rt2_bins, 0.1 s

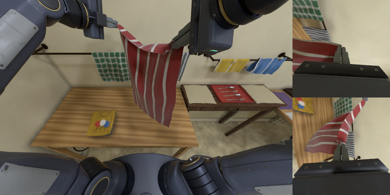R 328 -82 1500, 70 29 -65, 68 -1 73, 2. L 531 130 1497, 82 -47 -33, 29 -15 95, 2. Base. Head 0 49. Camera 50 0 1598, 66 0 -75, 0 -100 0

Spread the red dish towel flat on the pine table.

0 128 122 126 129 128 124 255 132 118 126 128 127 125 255 128 128 128 128 128
